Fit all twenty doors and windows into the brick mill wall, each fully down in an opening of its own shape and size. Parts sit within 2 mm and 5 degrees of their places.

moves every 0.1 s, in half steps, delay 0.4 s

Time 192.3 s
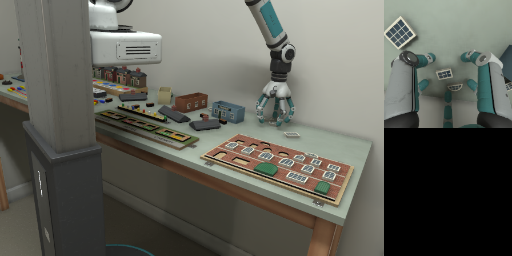C520 R582591532500600500478500598087t500449647i550484647m530542647r470542646l450484647e516457501

R499496513500482500500t500506500i489504500m494491500r506491500l511504500
R496498512500482500500t500506500i494502500m497495500r503496500l506502500
R496500512500482500500t500501499i498501499m499498499l502500499
R497500514500482500500t500505499i495502498m496495498r503496498l505501498
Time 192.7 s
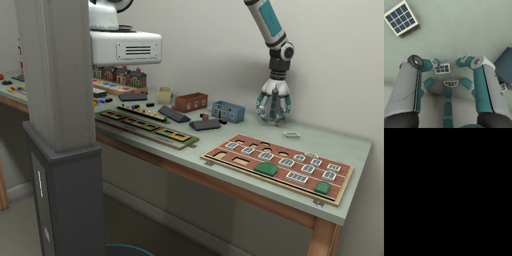C520 R582590535500600500466500594059t500463647i537488647m522531647r478531647l463488647e516457503

R497500514500482500500t500502500i498501500m499499500r501499500l502501500
R497500514500482500500t500502499i497501499m498498499r502497499l503501499
R499500516500482500500t500502499i496501499m498497499r502497499l504501499
R501500516502484499500t500500501i501499500m501501500r500500501l500500501
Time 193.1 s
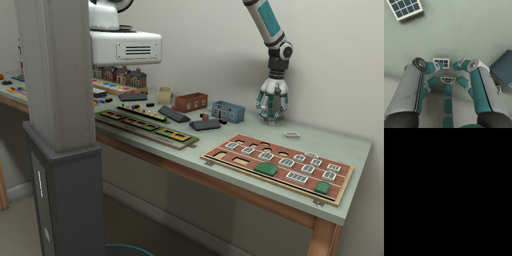C520 R582590538500600500453500588045t500469646i529491647m518524647r482525647l471490646e515458504

R501500516502486499500t500499501i502499501m501502501
R501498512501490502500
R499498506501494502500r499501500l499500500
R500498500
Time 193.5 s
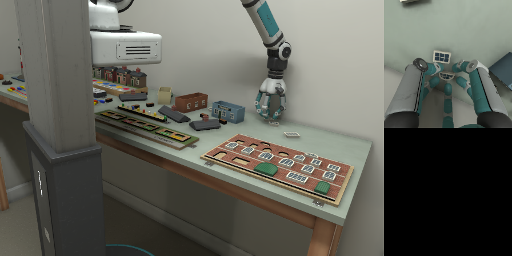C520 R582591542500600499442501581038t500472645i525492646m515521645r485521645l475492645e515459506

hold
hold
hold
R499500498500508500500
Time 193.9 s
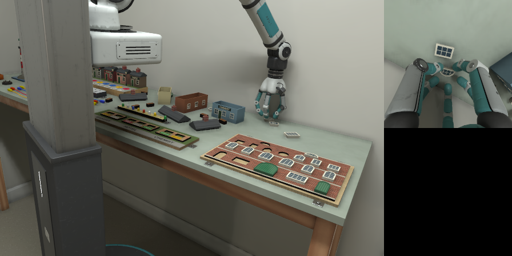C520 R582591544500600500437500577041t500471647i527491647m517523646r483523647l473491647e515461507

R501504497500516500500
R501510497500512500500
R499514498500506500500
R499514498
R499512498t500502500i498501500m499499500r501499500l502500500
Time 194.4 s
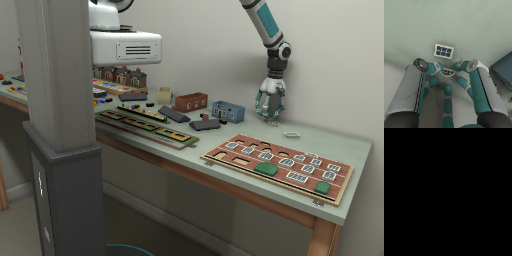C520 R582591544500600500440500580042t500471647i527491647m517523646r483523647l473491647e515461507

R498510497t500505500i495502500m497496500r503496500l505501500
R499506498
Rt500505500i495501500m497496500r503496500l505502500
Rt500505500i495501500m497496500r503496500l505502500
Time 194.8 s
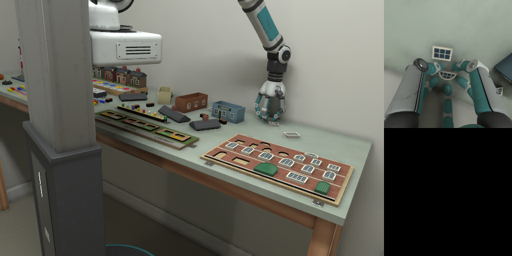C520 R582594544500600500443500582042t500471646i527491647m517523646r483523647l473491647e516463507

Rt500505500i495502500m497496500r503496500l505502500
Rt500499500i495502500m500500499r503496500l500500499
Ri495502500m500500499r503496500
Rt500499499i495502500r503495500
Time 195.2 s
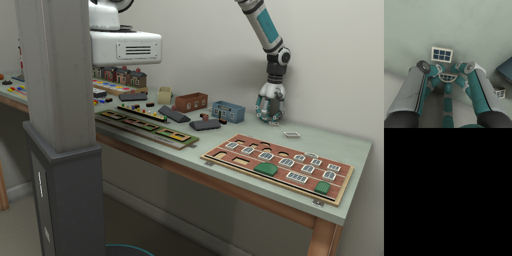C520 R582596544500600500443500582031t500477647i522493647m514520647r486519647l477493647e516465507

Rt500502499i498501499m499498499r501498499l503501499
Rt500505498i495502497m496495498r503496497l506502498
R498498497
R498492497m497496498r504496497
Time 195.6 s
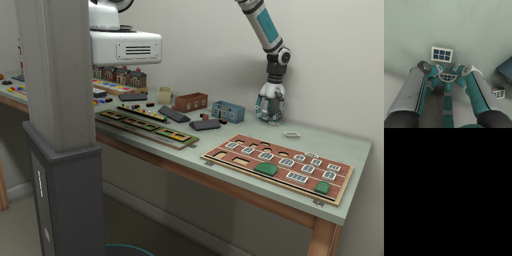C520 R582596544500600500443500582029t500476647i517494647m514520647r489516647l477493647e516465507

R498482494
R495472479500504500500
R488466458500508500500
R480466433500512500500
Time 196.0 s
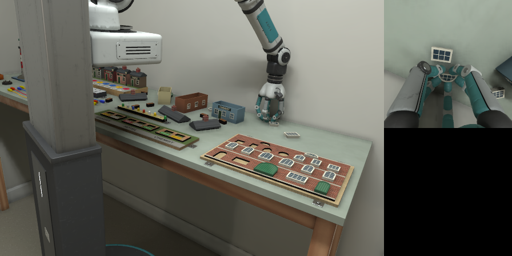C520 R582596544499600500443500582027t500478646i516494647m513519647r489515647l478493647e516464507

R474472413500514500500
R470478401500516500500
R470482397500518500500
R469488395500518500500
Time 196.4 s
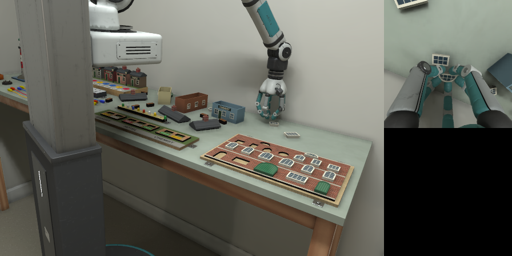C520 R581590538500600500447500585026t500478646i516494647m513518646r489515647l478493647e515458505

R469492395498518501500
R469498395498518501500
R470502397498518501500
R470506397500518500500
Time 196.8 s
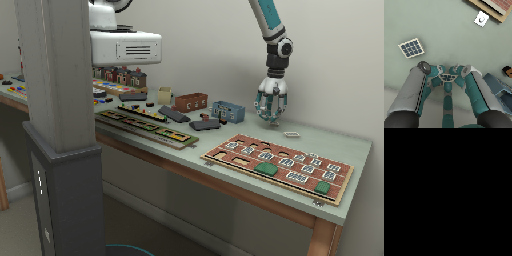C520 R575586517500600501458500591026t500478646i516494647m513518646r489515647l478494647e513446495

R470508401500518500500
R472512415498516501500
R479514432497512499500t500503499i496503497r503496498l506500498
R488514458
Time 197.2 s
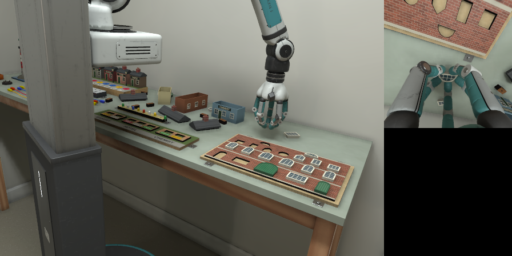C520 R568586495500600500470500595026t500478646i516494647m513518646r489515647l478494647e513439484

R491510480500504500500
hold
hold
hold
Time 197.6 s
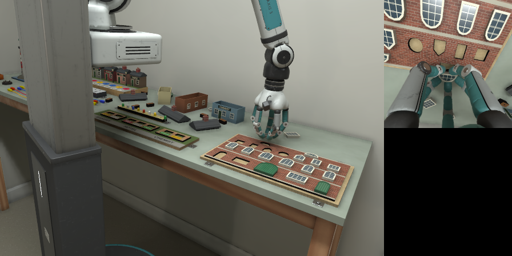C520 R564588479500600500480500598026t500478646i516494647m513518646r489515647l478493647e513437474

hold
R500504500
R499508498t500502499i497502499m498497499r503497498l504501498
R499510498t500501500i499501500m499499500r501499500l502500500
R499508498t500499500i501500500m500501500r500501500l499500500
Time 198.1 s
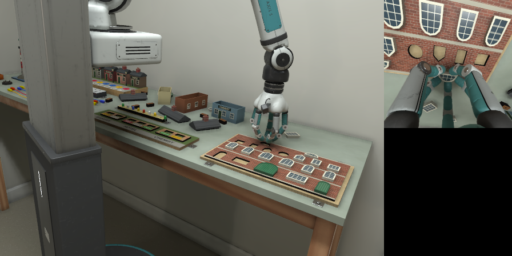C520 R563590477500600500482500598026t500478647i516495646m513518646r489515647l478493647e514438472

R497506499r499501500
R497504499i501500499m501501499
Rt500499500r499501500l499499500
R497500499500498500500t500496500i503499500m502502500r498503500l497498500
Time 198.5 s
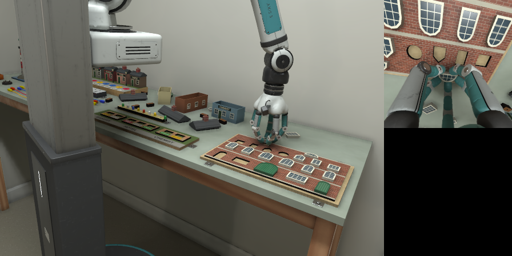C520 R563592476500600500481500598027t500477647i517494647m513519647r489515647l478493647e515439472

Rt500495500i504499500m502503500r497504500l495498500
Rt500497500i503499500m501502500r497504500
R500500500m500501500r497504500l496498500
Rm500499500l497499500
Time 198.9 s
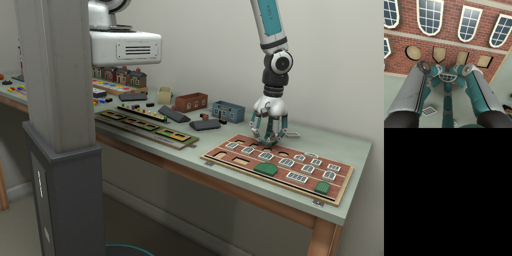C520 R563593476500600500481500598030t500476647i518494646m514520646r488516647l477493647e515440472

R500498500m500499500
R498492501t500499500r501499500
R495484506500502500500t500501500i499500500l501500500
R487474524500504500500t500505500i496501500m498497500r503496500l505502500
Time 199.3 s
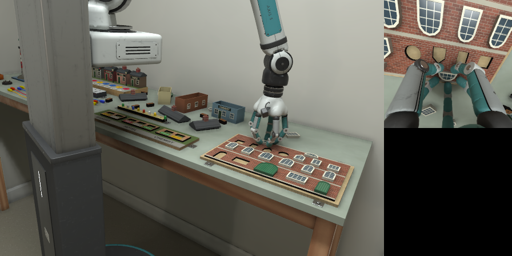C520 R563593476500600500481500598037t500472647i521493646m516522646r485520647l473491646e515440472

R479466544500506500500t500509500m496494500r503496500l508503500
R472466568500508500500t500510500i496502500m494492500r503496500l510504500
R464470586500512500500t500505500i496501500m497496500r503496500l507502500
R460474596500514500500t500504500m497496500r503496500l505502500
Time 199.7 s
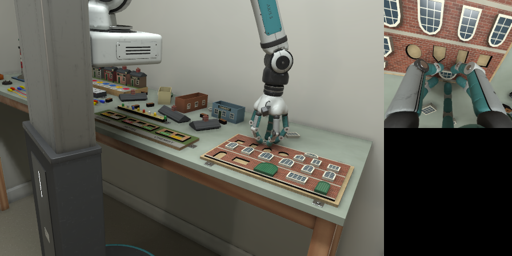C520 R563591477500600500481500598037t500472647i521493646m516521646r485520647l471490646e514439473

R459476599500512500500t500502499i499500499m499499499r502498499l502501499
R459474599502512499500t500504499i496502498m497496498r503496498l505501498
R458474597502514499500t500500499i501500500m499500500r501500500l501500500
R458476597501514502500t500502499i497501499m498497499r503497498l504501498
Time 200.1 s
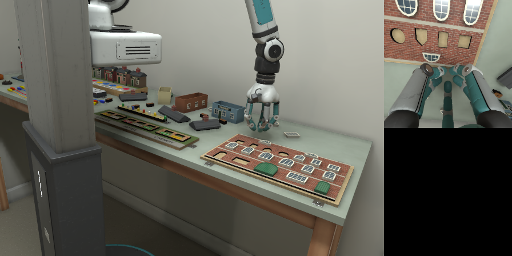C520 R557585491500600500487500599021t500482647i517495646m511515647r488516647l480494647e509433481

R459480599501512502500
R462484599501512502500
R459490599503514501500
R459496599502514499500r500499500
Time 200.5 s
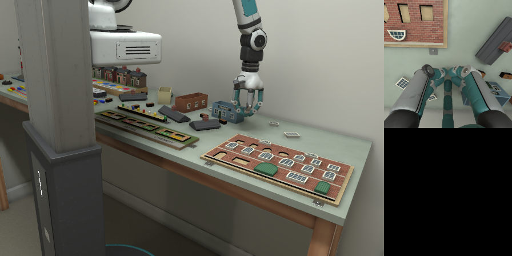C520 R549580512501600500498501600014t500485646i514495645m509512645r491513646l484495646e501429492

R459498599500512500500t500498501i503499502m502502501r498502502l498499502
R459498599501512502500
R460502596503514501500m501502502
R462510589503514501500t500499501
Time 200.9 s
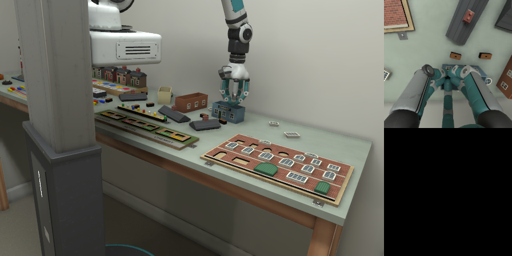C520 R540577534500600500507500600010t500486645i512496645m508511645r493511644l487496644e495428503

R467518582501510502500
R477532558500506500500
R486544532502504499500
R495548511
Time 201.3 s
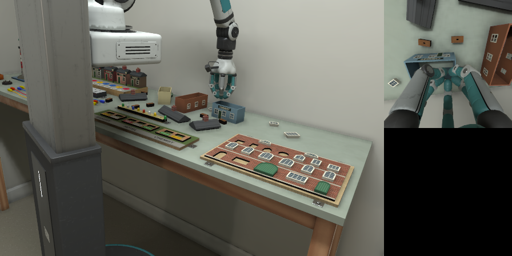C520 R531577556500600499517500598015t500485646i515495646m509512646r491512646l485495646e489431514

R500542500
R501528497
R501514497
R499506498
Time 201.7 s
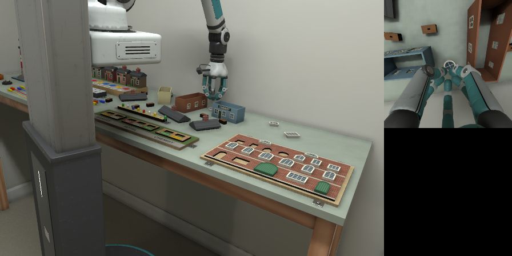C520 R526584569500600499523501597015t500484647i515495647m509513647r491512646l485495646e488438523

hold
hold
hold
hold
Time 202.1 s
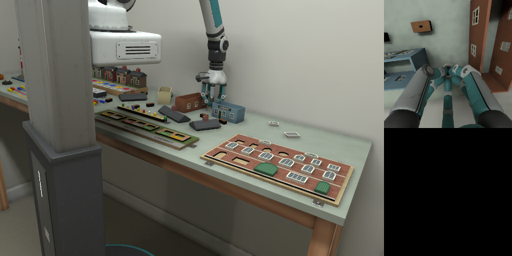C520 R526591570500600500523500597015t500484647i515495647m509513647r491512646l485495646e489443526

hold
R501496494
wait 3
R501506497500502500500
R501512497500504500500
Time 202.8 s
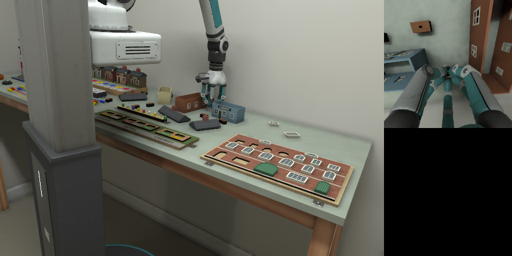C520 R526591570500600500523500597015t500484647i515495647m509513647r491512646l485495646e490443526

R501512497
R502506499
R503502498
R508502497
R513502498m501501500
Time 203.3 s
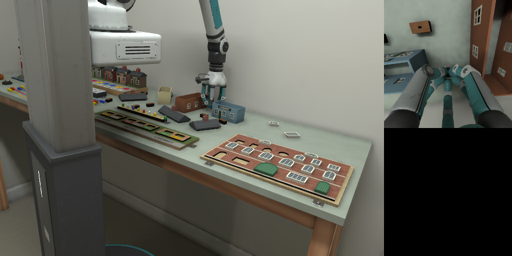C520 R526592570500600500524500597015t500484647i515495647m509513647r491512646l485495646e490444526

R516502499
R516502499t500499500m501502500
R513500498t500497500i502499500m502503500r499502500l498500500
R506494498t500492500i507498500m504507500r497505500l495499500
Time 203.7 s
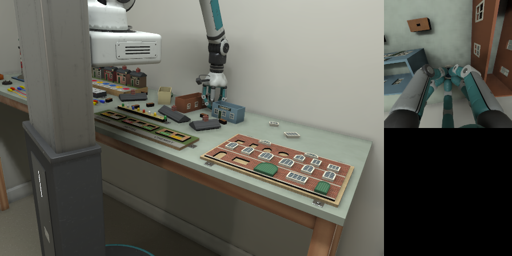C520 R527593570500600500525500597014t500484647i515495646m509512647r491512646l485495646e491445526

R501484497t500488500i511497500m507510500r495507500l492498500
R499464498t500489500i511497500r494509500l490497500
R499446498500502500500t500494501i507498501m504505501l493497501
R498442497500506500500r497504501
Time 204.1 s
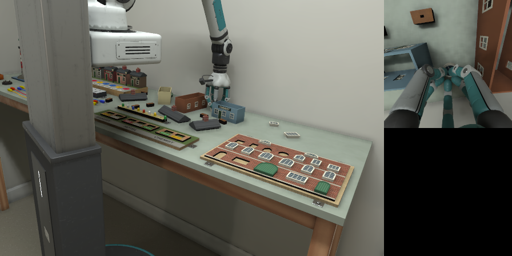C520 R530593570500600500525500597015t500485646i515495646m509513646r491512646l485495646e492447526

R495448496500510500500
R491470497500516500500t500501500l499500500
R489494498501520502500
R492520498501516502500
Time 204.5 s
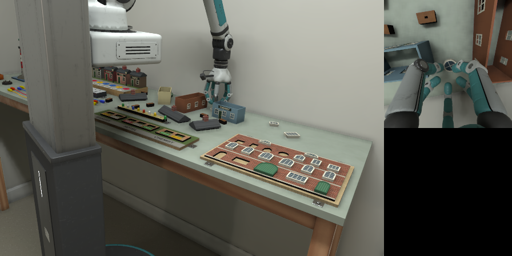C520 R531587570500600500525500597038t500472646i526492646m516522646r485521646l475492646e490442524

R495536496500510500500
R498544497
R499540498
R498528497
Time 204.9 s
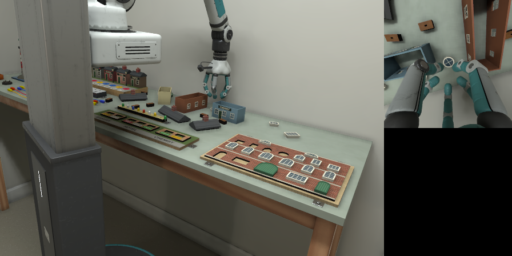C520 R529580570500600500536500593040t500472647i527492647m516523647r484523647l474491647e488437522

R501514497
R501504497
hold
hold
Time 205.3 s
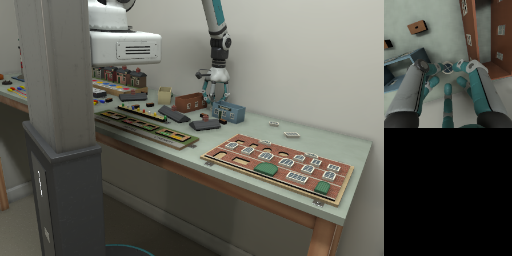C520 R528589570500600500540500592040t500472647i527492647m516523647r484523647l474491647e490443525

hold
R498500497500492500500
R494502495500484500500
R495508493500486500500
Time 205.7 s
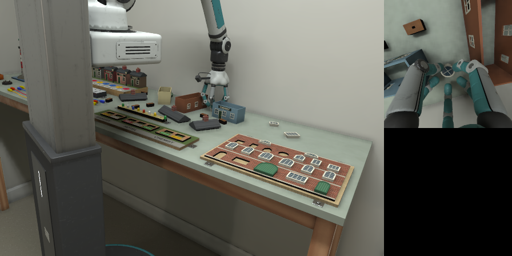C520 R528591570500600500540500592040t500472647i527492647m516523647r484523647l474491647e491444525

R498512497
R501514497
R501512497t500503500i498501500m499498500r501498500l502501500
R501508497t500506500i495502500m497495500r503495500l505502500
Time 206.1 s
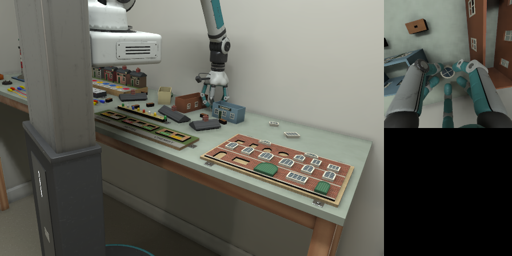C520 R528592570500600500534500594040t500472647i527492647m516523647r484523647l474491647e491444526

R499504498t500506500i495502500
Rt500506500i494501500m497495500r504495500l505502500
Rt500501500i494501500m499499500r501499500l503501500
Rt500504498i495501498m497496498r503495498l504501498
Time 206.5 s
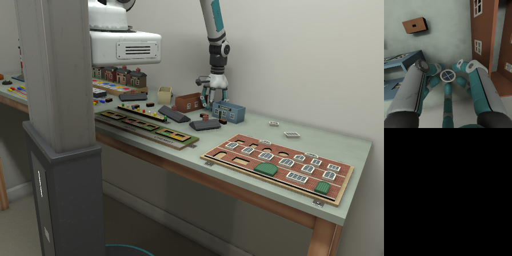C520 R528595570500600500532500595038t500474647i526492647m516522647r484522647l474492647e491447526

Rt500505497i495502497m496495497r504494496l506501497
hold
R501492497r504495497
R501482497
R501462497
R499444496l504502497
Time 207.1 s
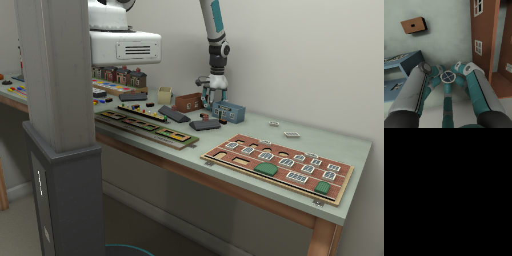C520 R527595570500600500532500595031t500478647i522493647m514519647r486519647l478493647e491447527

R502434489500502500500
R506434481500508500500
R514446461500518500500
R522464441500526500500
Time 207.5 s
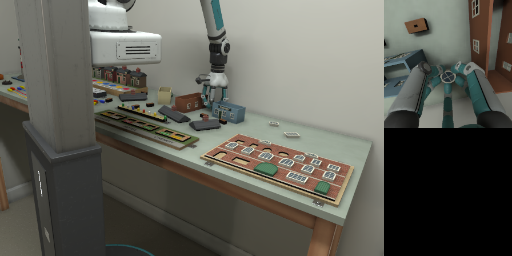C520 R528593570500600500532500595030t500478647i522493647m514519647r486519647l478493647e490444525

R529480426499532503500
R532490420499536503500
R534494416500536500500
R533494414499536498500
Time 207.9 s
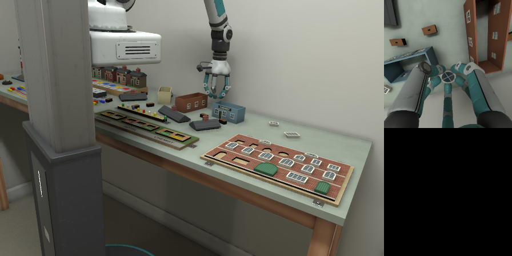C520 R529579566501600500538500592030t500478647i522493647m514519647r486519647l478493646e488434519

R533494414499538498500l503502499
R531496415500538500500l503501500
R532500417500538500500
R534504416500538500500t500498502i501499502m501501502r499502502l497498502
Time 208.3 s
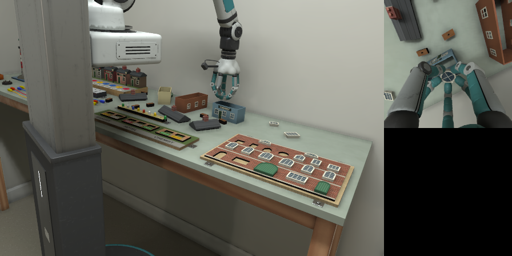C520 R536576549500600500560500580030t500478647i522493647m514519647r486519647l478493646e491430510

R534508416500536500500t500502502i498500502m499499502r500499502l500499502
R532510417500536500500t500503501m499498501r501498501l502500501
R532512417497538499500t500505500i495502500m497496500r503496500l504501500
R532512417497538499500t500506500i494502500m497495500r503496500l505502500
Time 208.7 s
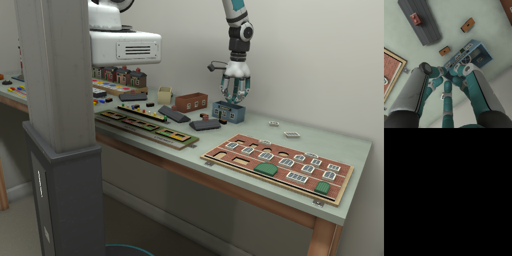C520 R543575531500600500580500560020t500482645i517495645m511515645r490515645l482495645e496428501

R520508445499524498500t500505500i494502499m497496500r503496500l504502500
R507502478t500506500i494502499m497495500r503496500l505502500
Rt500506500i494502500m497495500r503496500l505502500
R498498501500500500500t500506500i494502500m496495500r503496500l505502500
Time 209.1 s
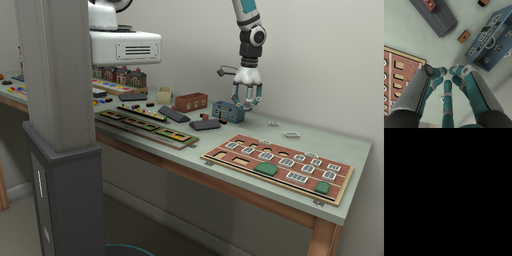C520 R550578514500600500594500535017t500484647i516495647m510514647r490513646l483494646e501428492

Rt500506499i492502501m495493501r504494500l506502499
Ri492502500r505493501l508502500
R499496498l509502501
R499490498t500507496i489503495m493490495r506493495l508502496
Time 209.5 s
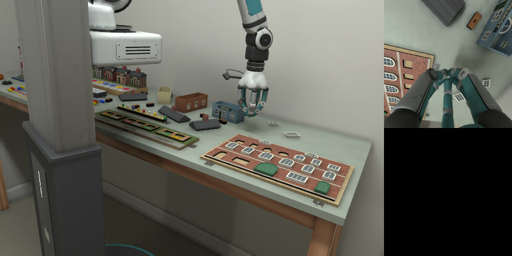C520 R553579507500600500597500525007t500490648i511497648m507510648r493510647l487496647e503429489

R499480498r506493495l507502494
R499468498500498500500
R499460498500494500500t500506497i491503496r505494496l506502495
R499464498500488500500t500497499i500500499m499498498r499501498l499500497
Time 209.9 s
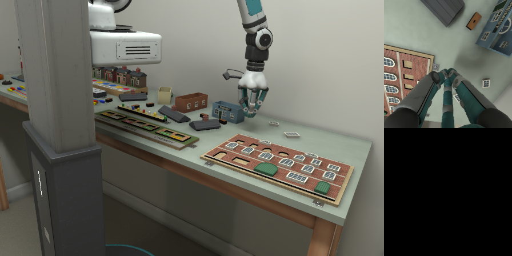C520 R553579507500600500597500525005t500491649i510497652m506509652r494508652l489496651e503429489

R499474498500484500500t500482499i515496499m508511498r490514499l486496498
R497482499500482500500t500475498i524493496m514519496r485521499l479494498
R499484498500482500500t500479498i522494496m513518496r487519497l481494499
R499486498500482500500t500488499i515495497
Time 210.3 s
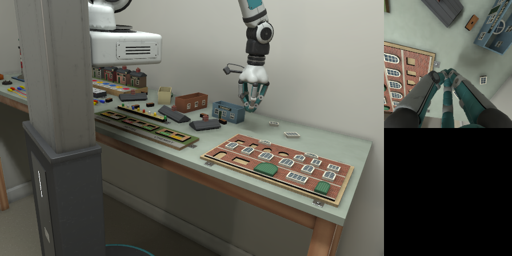C520 R553573507500600500596500527003t500492649i510498652m506509652r494507651l488496649e500425488

R499486498500480500500r497505498
R499486498500480500500t500499500
R499486498500482500500i500499499m501501499
R499486498500482500500i500499500
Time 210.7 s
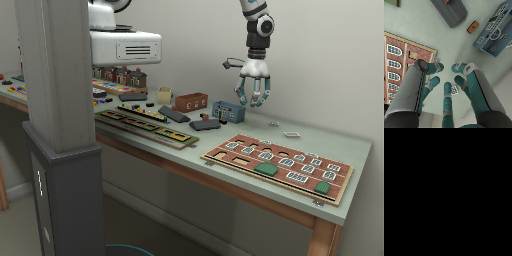C520 R553569507500600500593500537036t500472647i524493649m513519649r484521649l475492647e497423487

R499486498500480500500m501501500
R499486498500480500500
R499486498500482500500
R499486498500482500500
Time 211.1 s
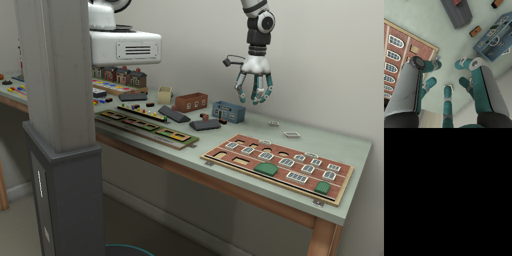C520 R553566507500600500586500550053t500465647i534490647m520528647r479528646l467489646e496421486

R499488498500484500500
R499492498500490500500
R499494498500494500500
hold
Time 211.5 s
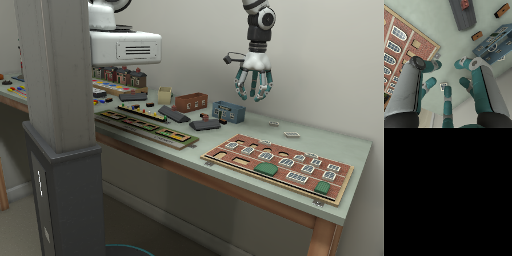C520 R553563507500600500577500563054t500465646i534489647m520528647r479528646l466489646e494420486

hold
hold
hold
hold
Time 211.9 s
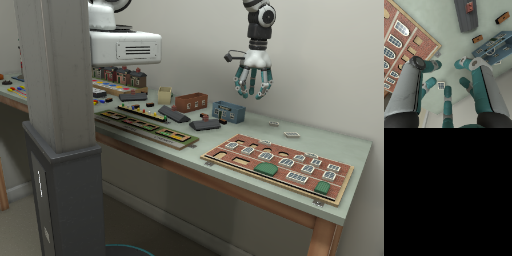C520 R553562507500600500572500570054t500465646i534489647m520528647r479528646l466489646e493419485

R497500499
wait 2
R498498501t500499500r500501500
R497500509t500496500i504499500m503503500r498504500l496498500
R492504523t500493500i507498500m505506500r496506500l493497500
R483510549500498500500t500492500i508497500m505507500r495506500l492497500
R475516573500496500500t500495500
